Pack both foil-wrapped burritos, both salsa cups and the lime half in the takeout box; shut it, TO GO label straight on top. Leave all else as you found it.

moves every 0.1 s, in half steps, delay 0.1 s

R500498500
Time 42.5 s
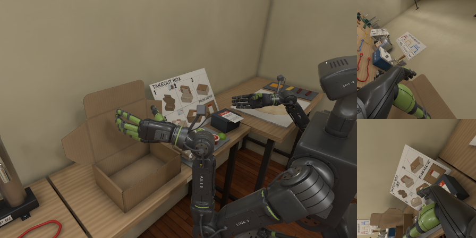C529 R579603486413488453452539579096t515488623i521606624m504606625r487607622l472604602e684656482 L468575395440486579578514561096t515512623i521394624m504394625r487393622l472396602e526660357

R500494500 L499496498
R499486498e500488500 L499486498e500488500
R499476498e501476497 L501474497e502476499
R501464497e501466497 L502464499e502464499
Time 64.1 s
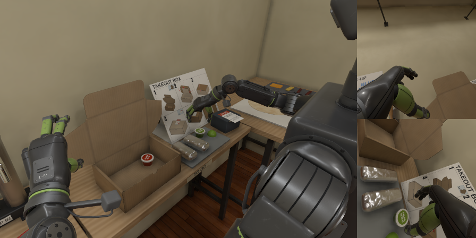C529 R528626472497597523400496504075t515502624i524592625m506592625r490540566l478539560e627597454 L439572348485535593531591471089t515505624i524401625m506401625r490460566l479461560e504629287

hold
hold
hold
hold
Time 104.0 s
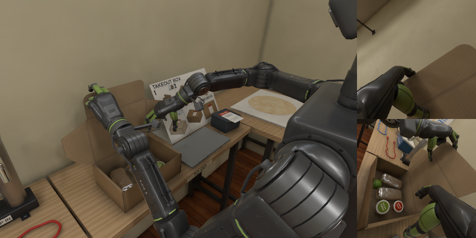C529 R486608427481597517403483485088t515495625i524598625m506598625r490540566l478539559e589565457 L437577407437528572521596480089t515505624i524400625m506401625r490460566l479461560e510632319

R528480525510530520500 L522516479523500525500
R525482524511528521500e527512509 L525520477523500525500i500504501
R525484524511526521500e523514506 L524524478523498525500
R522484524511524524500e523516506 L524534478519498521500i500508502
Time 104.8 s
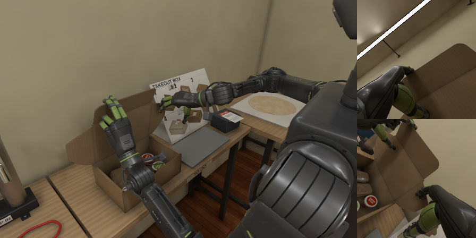C529 R496600438460582542415450517088t515495625i524598625m506598625r490540566l478539559e600573459 L448585397434485574489599511095t515505624i524391622m506398625r490460566l479461560e524638310

R506486534508516531500 L509558492496500498500i499519504
R502484537506514532500 L512550490490500492500i499514503
R499484539506510534500 L511544488486498485500
R491484541504506536500e519526497 L510534489480498480500i500506501
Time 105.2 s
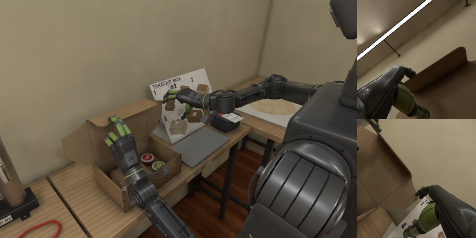C529 R496596447447569550432430524088t515495625i524598625m506598625r490540566l478539559e605581459 L450598395434491575493600506086t515505624i523407626m506402625r490460566l479461560e529640305

R483486547499502536500e517524496 L506528494474500474500
R474488548497496535500e510526494 L502522496473500472500i500504500
R466492550493494533500e505528492 L500516500474500471500i500503500
R449490557491490530500e486524490 L498510501474500471500i500502500
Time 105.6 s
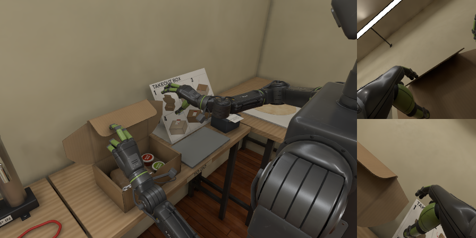C529 R491593458431553549453415525088t515495625i524598625m506598625r490540566l478539559e607586457 L451604394434516574512599489086t515505624i524406626m506402625r490460566l479461560e532640301

R435490558491488527500e468520487 L498506501475502473500
R442492547493496519500e460516485 L506494494481506479500i500502500
R456496531495504510500e457512485 L516478485489508483500
R477496512497506507500e472506490 L525464479494500480500i500501500
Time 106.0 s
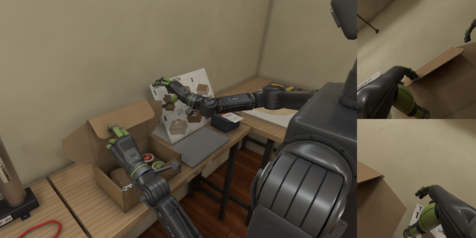C529 R478592469421544543466410528088t515495625i524598625m506598625r490540566l478539559e599590455 L452605393441538571528592474087t515505624i524405626m506401625r490460566l479461560e529640298

L527456475495488477500i500501501m501501501e528506539
R503496498 L521452477495486477500i500500501e508504542
L508454476493488478500e471496526
L485460462491492482500m500501500e434486493
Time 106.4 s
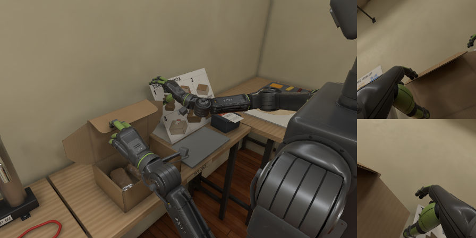C529 R477592470421542544469410530088t515495625i524598625m506598625r490540566l478539559e598590454 L457596389444550566545585473088t515505624i524404626m507401626r490460566l479461560e530640304

L463468450488494484500i499499499e411478469
L446478442481500486500i500498499m499501500
L438486440477508486500i500498499
L438492447478516488500
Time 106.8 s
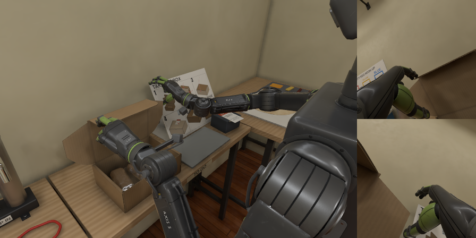C529 R476592470421542544468410530088t515495625i524598625m506598625r490540566l478539559e598590454 L448590377449564558555576464088t515505624i524402625m506402626r490460566l479461560e508632294

L438492459481520489500
L429496472486522490500
L421500484491522494500m500499500
L415506505503520501500e460462493
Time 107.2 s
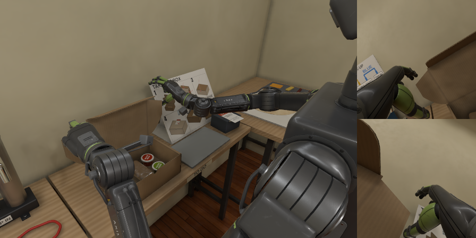C529 R476592470421542544468410530088t515495625i524598625m506598625r490540566l478539559e598590454 L432590369464575555554565447088t515505624i524402625m506402626r490460566l479461560e493618281

L414510525513516509500e474482519
L429510534521508515500
L444508536527502520500
L458508534528498522500
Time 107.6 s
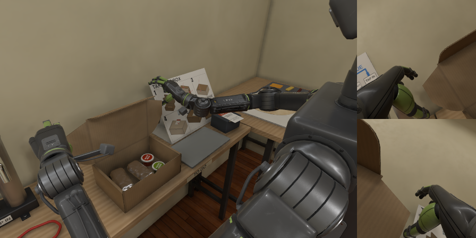C529 R476592470421542544468410530088t515495625i524598625m506598625r490540566l478539559e598590454 L414593374465566566544574449088t515505624i524402625m506401626r490460566l479461560e489617286

L466506532527494520500
L470504531525492517500
L475502531520494516500
L473500532511496510500
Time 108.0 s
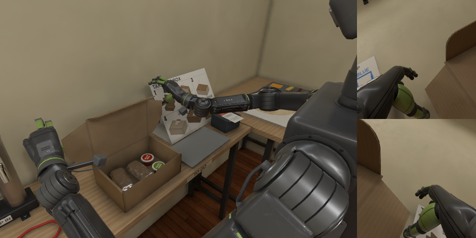C529 R476592470421542544468410530088t515495625i524598625m506598625r490540566l478539559e598590454 L405593381454547575534588467088t515505624i524402625m506401626r490460566l479461560e490619294

L472498534505498504500
L486496523
L500496507
hold
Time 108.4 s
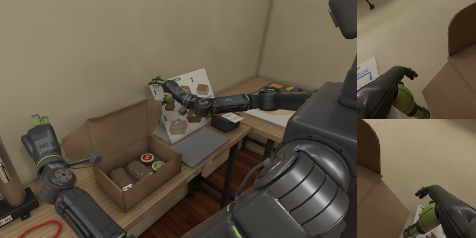C529 R476592470421542544468410530088t515495625i524598625m506598625r490540566l478539559e598590454 L400594387452542577532590470088t515505624i524402625m506401626r490460566l479461560e488619301

hold
hold
hold
R501498502
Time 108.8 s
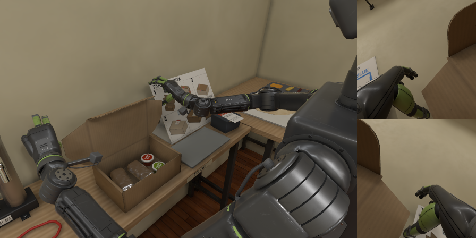C529 R476592470421542544468410530088t515495625i524598625m506598625r490540566l478539559e598590454 L401594387452542576532590470088t515505624i524402625m506401626r490460566l479461560e488619301

R501498502
hold
hold
R496498491 L508496505
R491500482 L513498509
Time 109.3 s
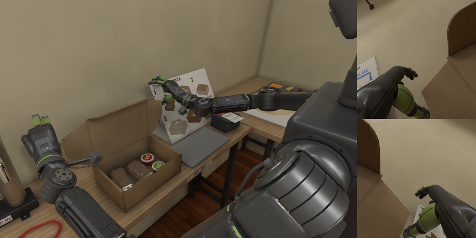C529 R476592470421542544468410530088t515495625i524598625m506598625r490540566l478539559e597590454 L401594387451542576532590470088t515505624i524402625m506401626r490460566l479461560e488619301

R498502471 L525498503
R508500461 L537498495
R518498458 L545496488
R520496456t502500500 L546496487500500500500
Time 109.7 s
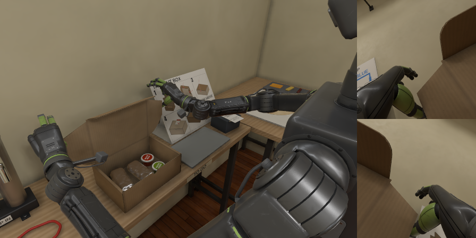C529 R476592464421542544468410530088t512495624i524598625m506598625r490540566l478539559e597592453 L406594387451542576532590470088t513505624i524402625m506401626r490460566l479461560e491621296

R516498451499498498500e500500500 L548498490499500498500
R512498449495498496500t508501500 L551500494498500497500t508499501
R507500452492500495500t509501500 L548502497496500493500t510499502
R504502455491502494500t508500500 L546504501495500492500t511499502
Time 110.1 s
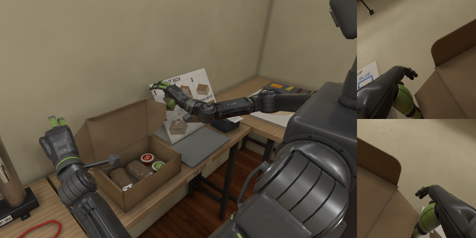C529 R479592454421545542466411531087t512496624i524598625m506598625r490540566l478539559e598592453 L416594384452544575532589468089t510505624i524402625m506401626r490460566l479461560e498626294

R500504455492502491500t506499500 L547504506494498490500t510498501
R498504456492500491500 L544502510492498488500
R496502464493500493500 L535502511494500490500
R497500476494502494500t501499500 L526500507494500494500
